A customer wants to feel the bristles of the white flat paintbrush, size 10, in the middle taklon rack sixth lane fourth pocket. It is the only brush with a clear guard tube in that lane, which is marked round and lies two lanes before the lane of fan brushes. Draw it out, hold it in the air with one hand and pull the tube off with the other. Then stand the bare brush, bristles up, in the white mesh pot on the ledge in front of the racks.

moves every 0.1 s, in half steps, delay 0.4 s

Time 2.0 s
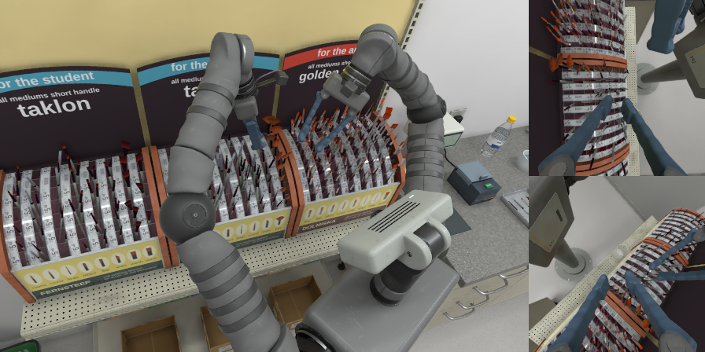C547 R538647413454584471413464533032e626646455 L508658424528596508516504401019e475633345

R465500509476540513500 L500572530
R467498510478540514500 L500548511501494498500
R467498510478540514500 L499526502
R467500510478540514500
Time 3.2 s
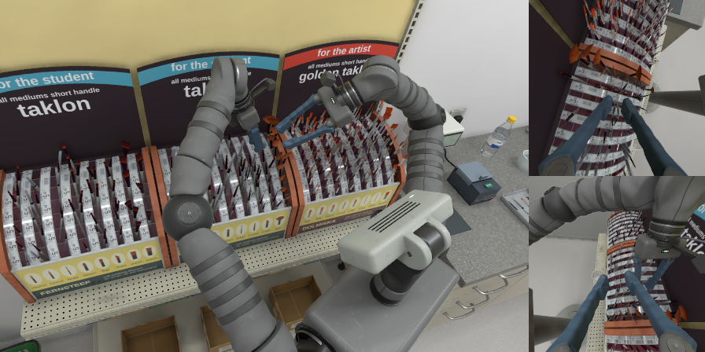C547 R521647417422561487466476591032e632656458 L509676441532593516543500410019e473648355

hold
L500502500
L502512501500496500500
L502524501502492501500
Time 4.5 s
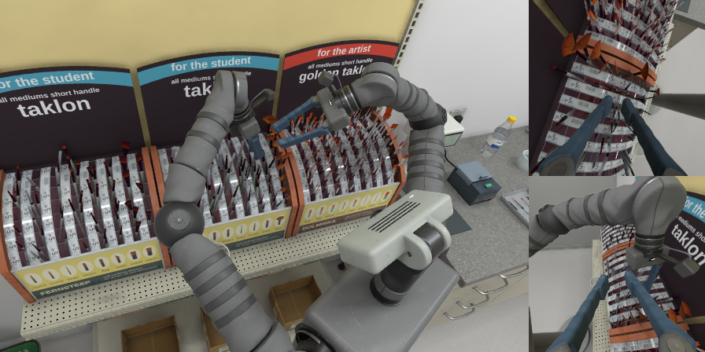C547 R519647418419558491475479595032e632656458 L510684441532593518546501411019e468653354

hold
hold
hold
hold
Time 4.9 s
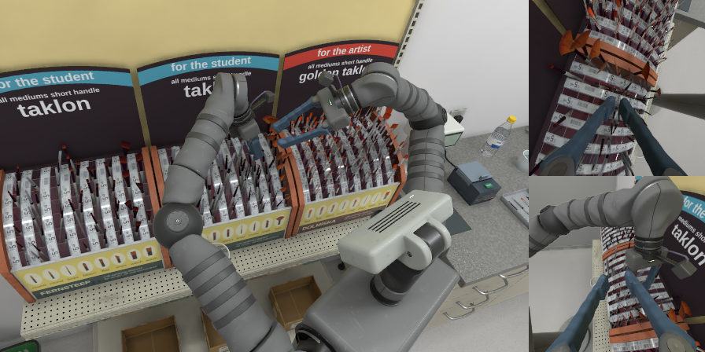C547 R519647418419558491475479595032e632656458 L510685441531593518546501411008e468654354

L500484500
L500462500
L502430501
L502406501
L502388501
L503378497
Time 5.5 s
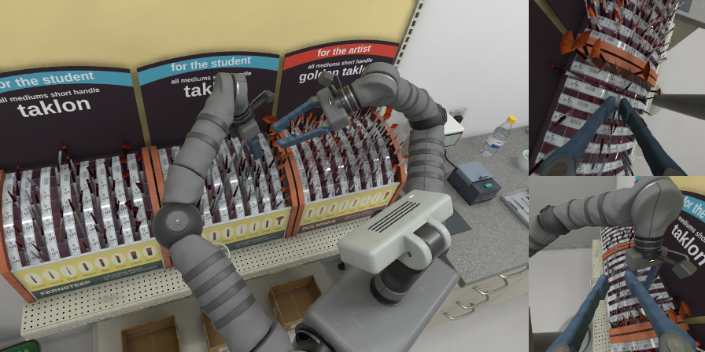C547 R519647418419558491475479595032e632656458 L509684441531593518547501412008e468654354

L504372489508502501500
L505372479515500501500
L504374465523500502500
L501378454525500500500
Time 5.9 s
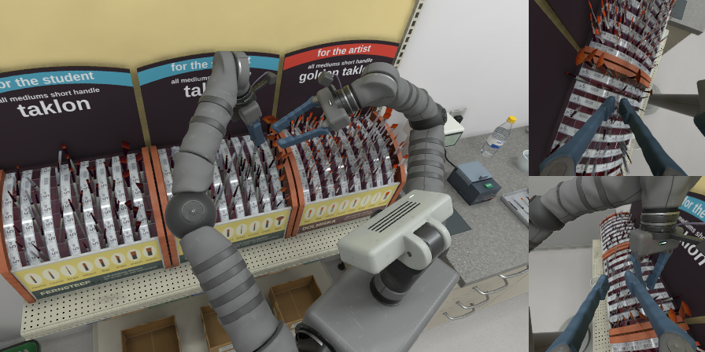C547 R519647418419558491475479595032e632656458 L510669441532593518547501412008e474645355

L495394435525502500500
L489416418522502499500
L481448402515500501500
L476476398e420508419
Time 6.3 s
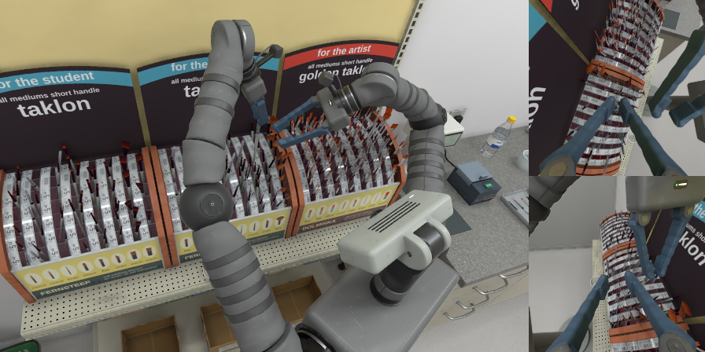C547 R519647418419558491475479595032e632656458 L510648437531592526546509412008e482634352

L480496412
L483504435
L490504463
hold
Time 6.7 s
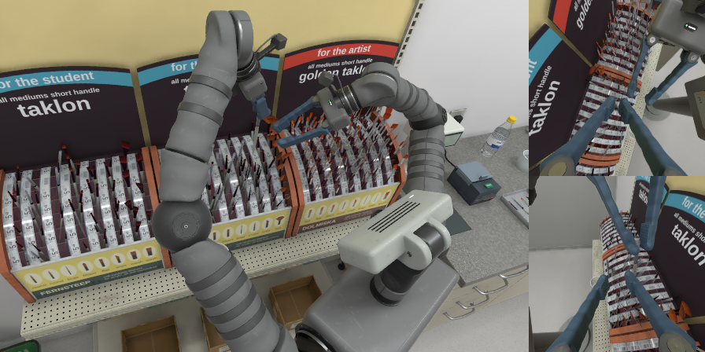C547 R519647418419558491475479595032e632656458 L509634424530588536546520413008e474629338

hold
hold
hold
R478500496
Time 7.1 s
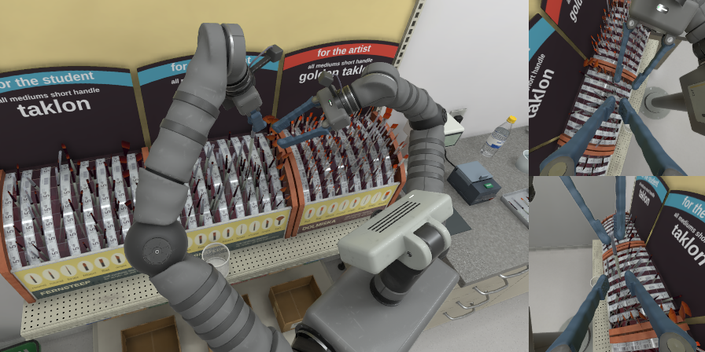C547 R519647418419558491475479595032e632656458 L506634413530588537546520414008e465631329

R457502491497502501500
R433504485
R423504484
R428502483497500501500
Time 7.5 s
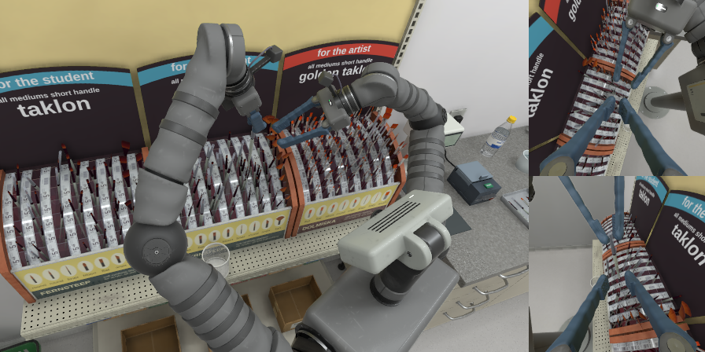C547 R519647418419558491475479595032e632656458 L506634413530588536546520413008e465631329

R437502486497500501468
R459502490
R479502495
R492500499 L501500498
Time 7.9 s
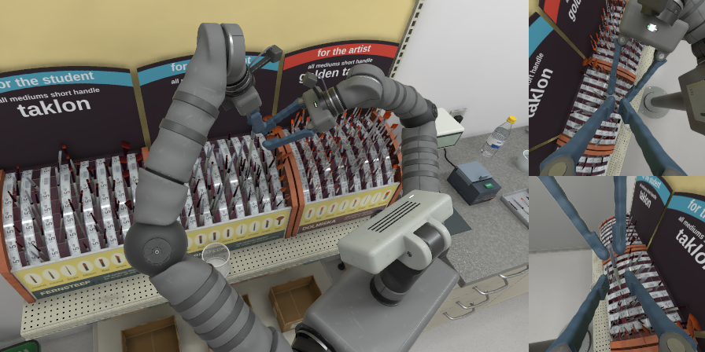C547 R509648416419558491476480595032e624653459 L506635413530588536546520413008e465631329

hold
hold
hold
hold
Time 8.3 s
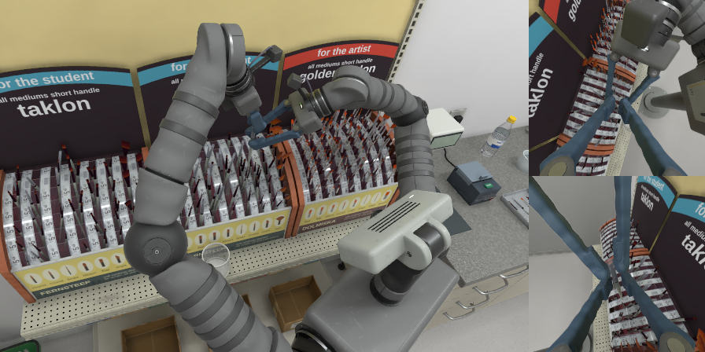C547 R502648414419558491476481595008e617652458 L506635413530588536546520413008e465630329

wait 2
L501490498
L501478496
L503462492
L501450490
L502440488
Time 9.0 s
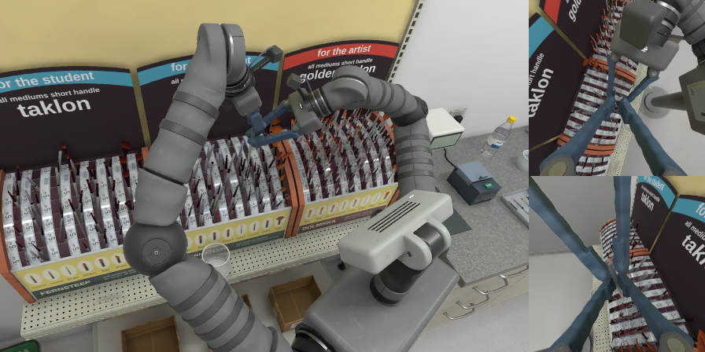C547 R502648414419558491476481595005e617652459 L506634413530588537546520414008e464631328

L502432488
L502440488
L503452491
L500472494
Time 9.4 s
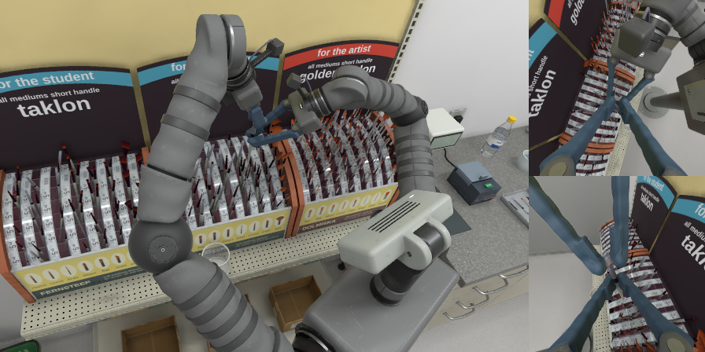C547 R502648414419558491476481595005e617652458 L506630412531588536546520413008e468627328

hold
L500496500
hold
hold
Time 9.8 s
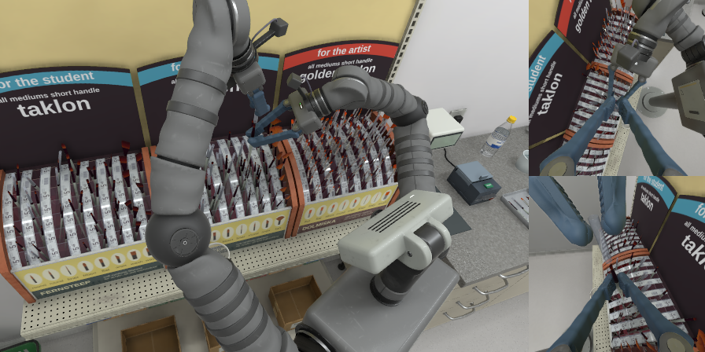C547 R502648414419558491476481595005e617652458 L507619410531588536546520413008e475621328

L486510486
R498500499500502500500 L469522472498498499500
R491502490500508500500 L446536449495496496500
R479504480498516499500 L430548433493494495500
R466506465494526500500 L420556421492492497500
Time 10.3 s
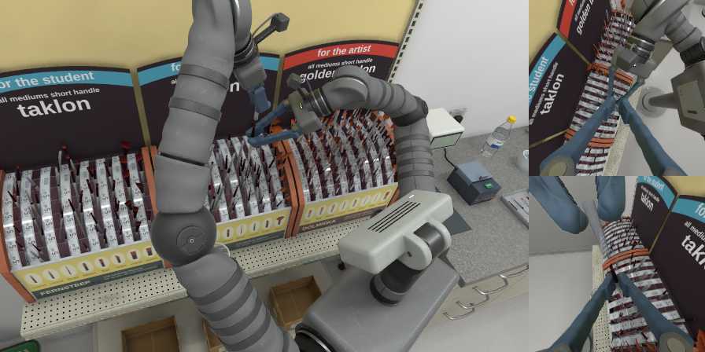C547 R502648414419558491476481595005e617652459 L507618409530588536546520413008e477620328

R455508454490536499500 L413562414492492497500
R447510445487544500500 L413570416490492499500
R444512442487548500500 L414576419491494497500
R442514441487548500500 L418586427490494499500
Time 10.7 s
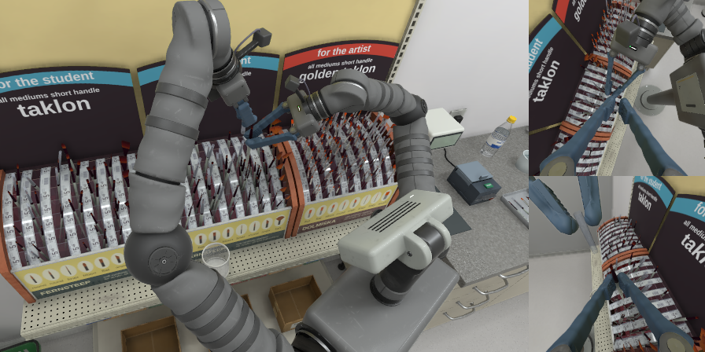C547 R500649412418558495481482596005e615650458 L498624401531588535548517414008e468623321

R444518442490548499500 L422594432491494497500
R447528445490546499500 L427604443492494499500
R450540450490546499500 L432610451492494499500
R456552457489542500500 L438616459494494500500
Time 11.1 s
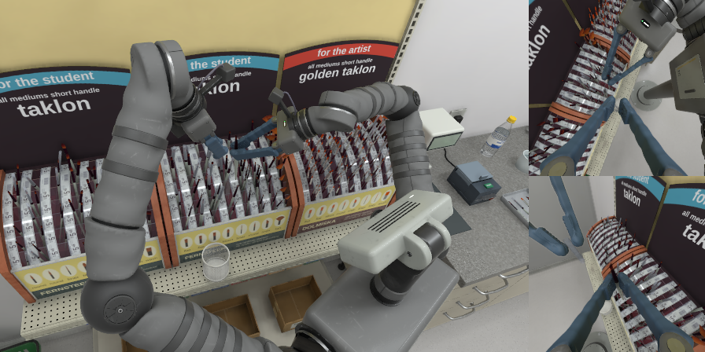C547 R491650403420558510505489599005e604641452 L484635387530589533553513416008e455632307

R461564465489538500500 L444622466494496498500
R471574475491530501500 L452626475494496498500
R478580484494526500500 L457630483494496498500
R488584492496518499500 L461632491
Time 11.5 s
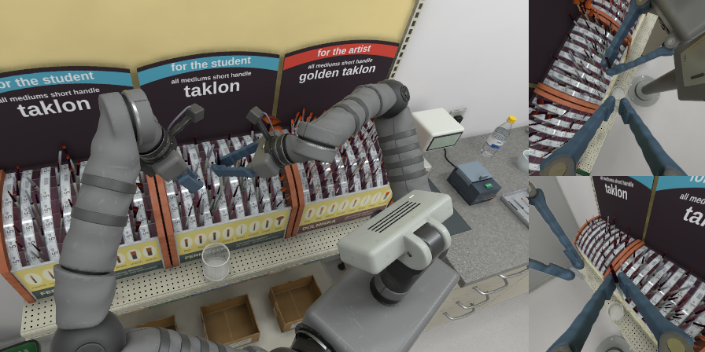C547 R483655394425560528531495595005e588629440 L472652378530590530556509417008e445644294

R492586497496516499500 L464634494496498501500
R495588502496512499500 L467634497496498499500
R499588504496510499500 L469634498496496499500
R498588506496508499500 L469636498
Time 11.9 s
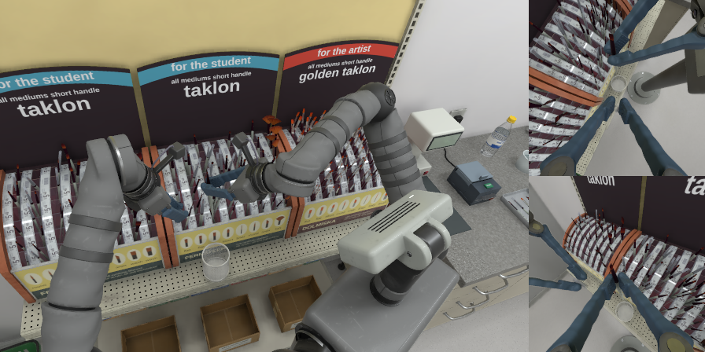C547 R478667390431562538547499588005e577627431 L464674374531591528558506419008e440657285

R499588504498508499500 L467636497497496501500
R498588506498510499500 L466636499497498501500
R500586506498510499500 L466634499496498501500
R501578504498508499500 L467634497496498499500
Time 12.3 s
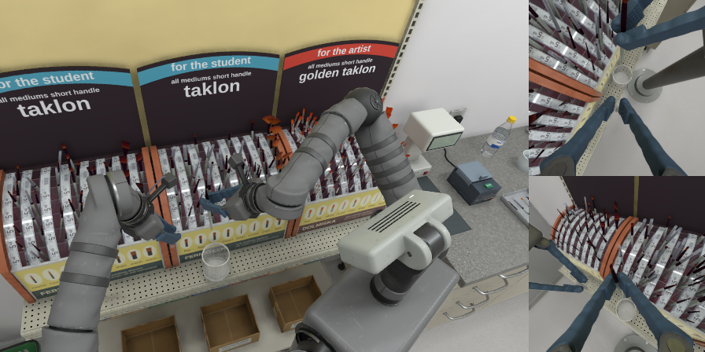C547 R477682391434563541554501584005e570630430 L458696373531591527559504420008e437669280

R501564504498506499500 L469634498498496499500
R499540502 L469630498498496499500
R500520500 L472622496
L477600498
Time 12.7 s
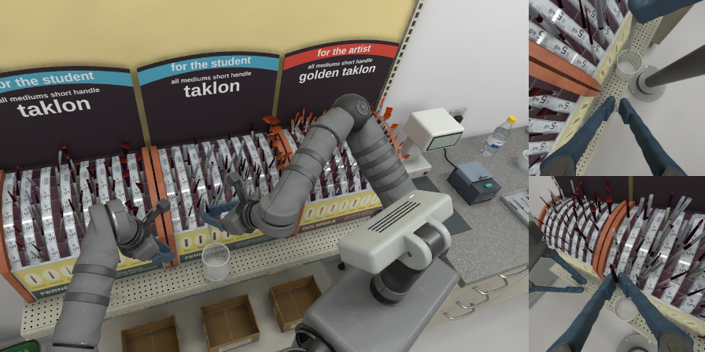C547 R477696391437564544558502581005e564636430 L452719373530592525560502420008e436679275

L484572498499498502500
L489542500
hold
L498506499
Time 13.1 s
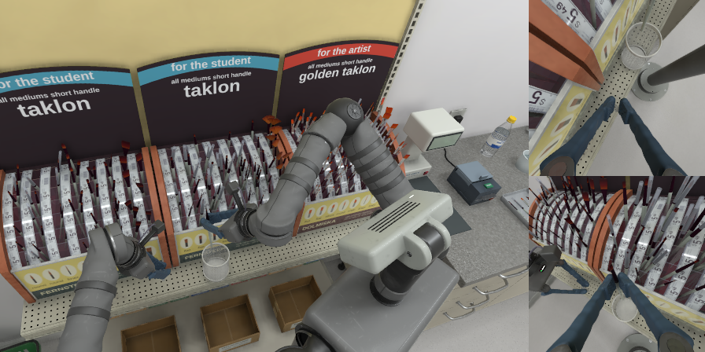C547 R477703392438564545560502580005e561639430 L448740372531592525561500421008e436687273

L500500500500500500500
hold
hold
R499516502 L500504500
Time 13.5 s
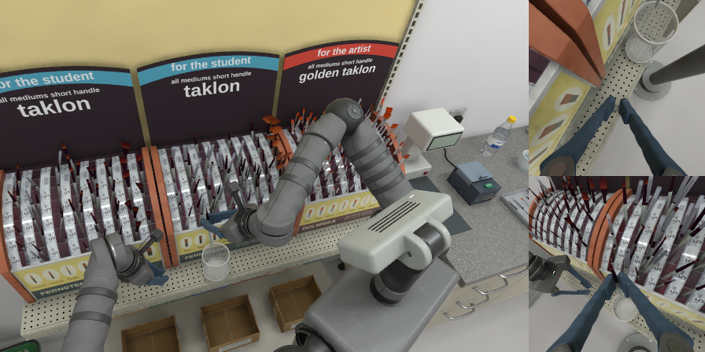C547 R477703392438564545560502580005e561639430 L446747372530592525562501422008e436691273

R497538501 L497508501
R497568501 L497514501
R496588501e468538501 L497514501
R496602501e465538496 L499514502
R496604501e466528488 L497514501
R497590503497500501500e470524487 L497516501
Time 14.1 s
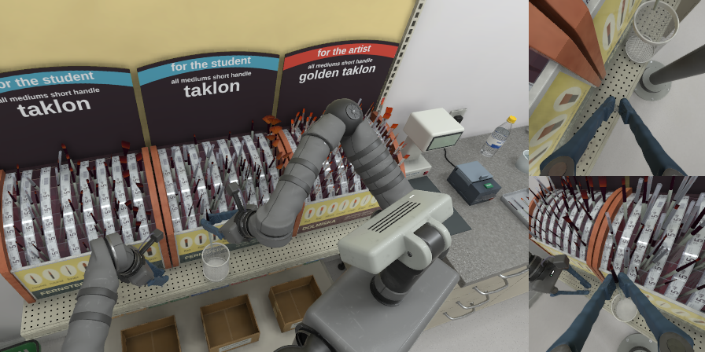C547 R477705392438564545560502580005e560640431 L446748372530592525562501422008e436691273

R497570503 L497514501
R497550503 L499510502
R497536501e488508492
hold
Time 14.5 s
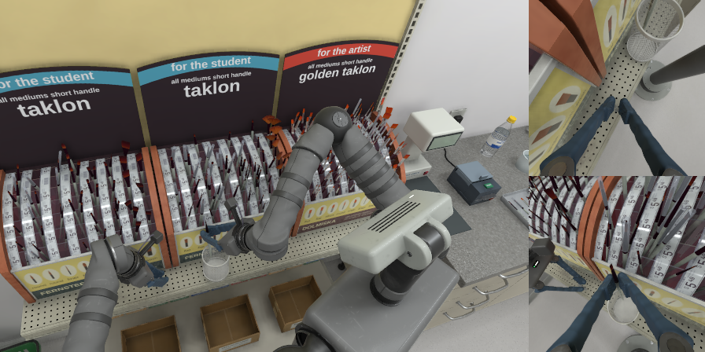C547 R476721392438564545560502580005e554646430 L445750372530592525562501422008e436692273

hold
hold
hold
R500500500500500500524 L500502500498500499522
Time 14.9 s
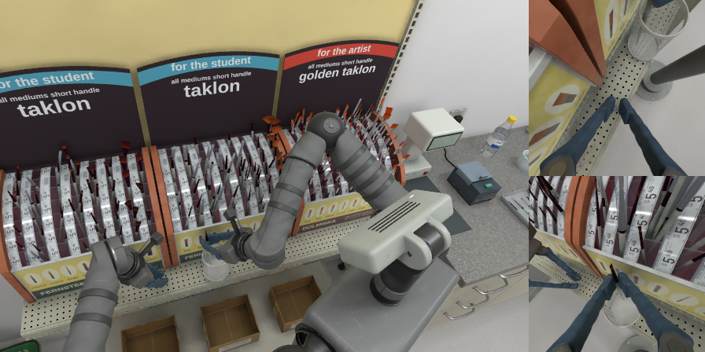C547 R475731393437564544560503580005e551650429 L445752373530592525562501422008e436692274

hold
hold
hold
hold
hold
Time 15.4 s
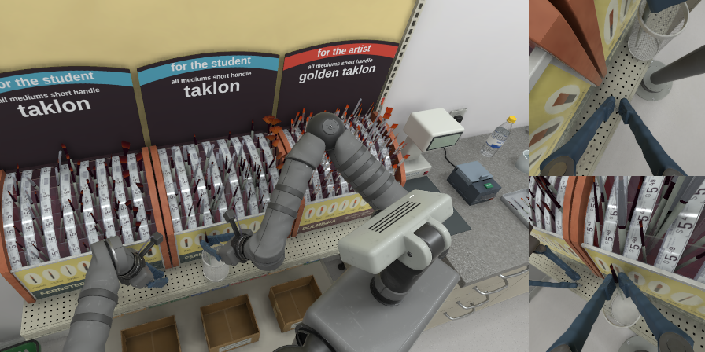C547 R475732393437564544560503580005e551649428 L445752373530592525562501422008e436692274

R502498501 L498498499
R510482495 L497484497
R519462488500500500520 L493466495
R531434477 L488442492
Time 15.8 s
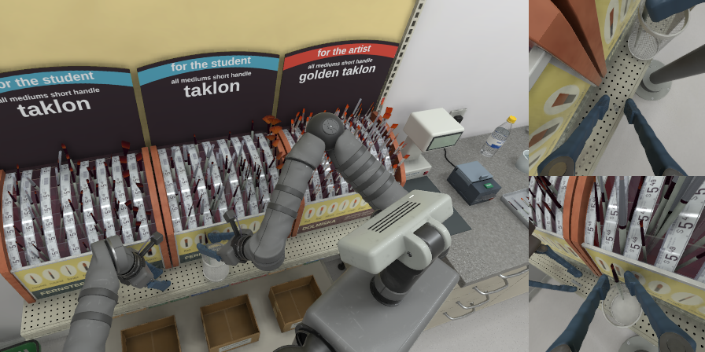C547 R475732393437564544560503580030e551649428 L445752373531592524562500422030e436692274

R538416469 L485424488500500500520
R544406467 L483412488
R544406465 L484408486
R538420471 L484408486
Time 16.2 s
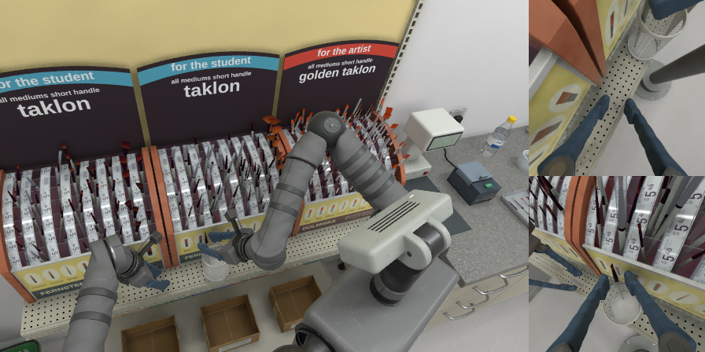C547 R476730392437564544560503580030e552647428 L445750372530592524562500422030e436691274

R529438476 L483414488
R517464487 L484428490
L490448492
R503496499 L493468495
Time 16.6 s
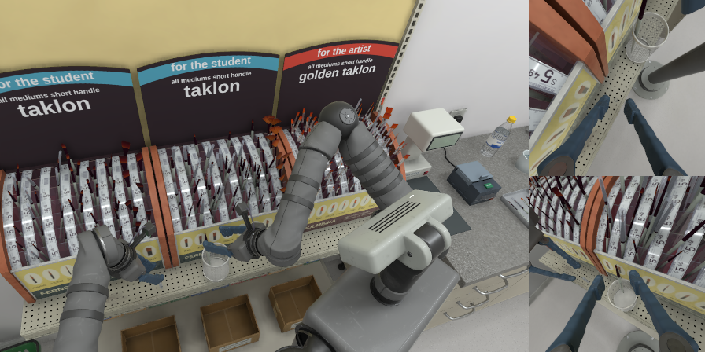C547 R483715387437564544559503580050e557638426 L442737370530592524562500422035e436687273

hold
hold
hold
hold
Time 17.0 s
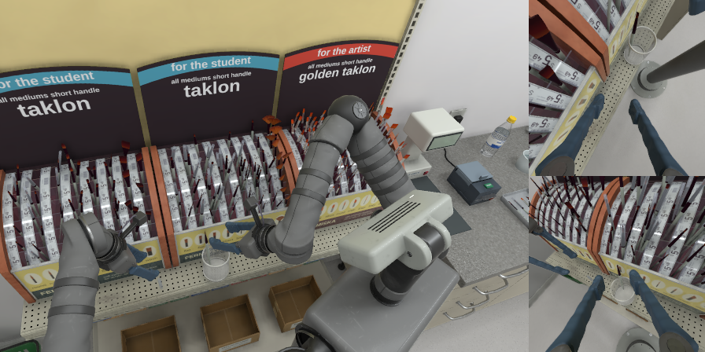C547 R487707384437564544560503580050e561633425 L439724368530592524562500422050e436682273

hold
hold
hold
hold
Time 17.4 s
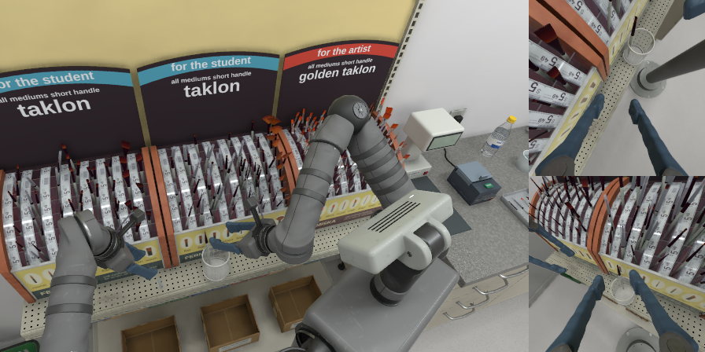C547 R487707384437564544560503580050e561633425 L439722368530592524562500422050e436681273

hold
hold
hold
hold
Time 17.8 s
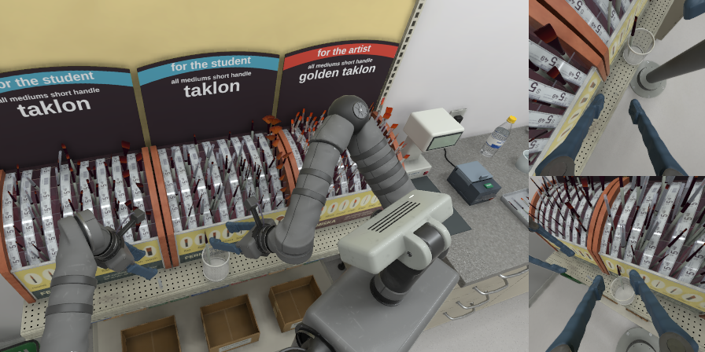C547 R487707384437564544560503580050e561633425 L439722368530592524562500422050e436681273

hold
hold
hold
hold
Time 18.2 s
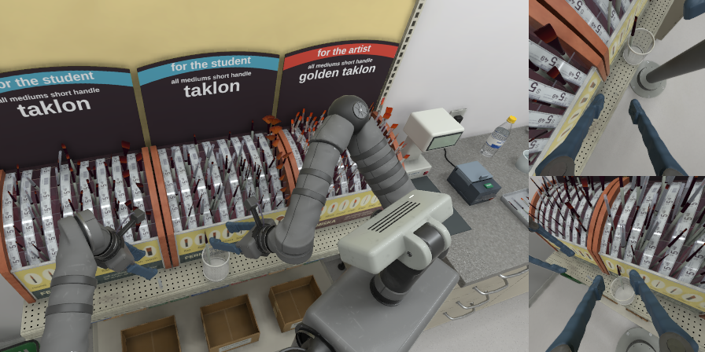C547 R487707384437564544560503580050e561633425 L439722368530592524562500422050e436681273

done
